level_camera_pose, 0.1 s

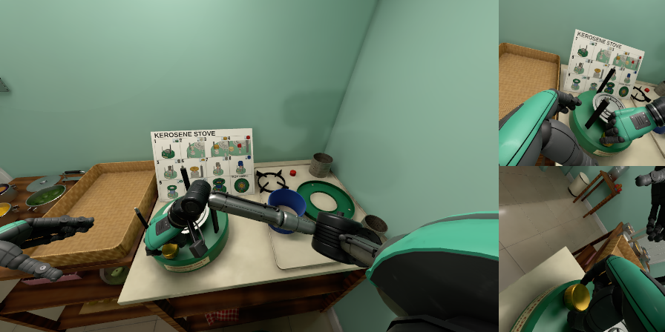R -212 476 228, -6 98 17, -92 1 -38, 28, tips 14 18 124, 14 77 125, 7 44 64, -10 41 58, -21 41 51. L -349 339 168, 79 59 18, 29 -10 -95, 96, tips 15 12 123, 21 -106 124, 4 -106 125, -13 -107 122, -28 -104 102. Base. Head -23 35. Camera 580, 1 61 79, 100 -2 0
R447619307494598517408501462028t500500500i500500500m500500500r500500500l500500500 L413585292579559518529490405096t500500500i500500500m500500500r500500500l500500500 B500500500 E500500

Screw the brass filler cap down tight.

R447619307488598513424499435028i501500500m500499506r500500505l500499505
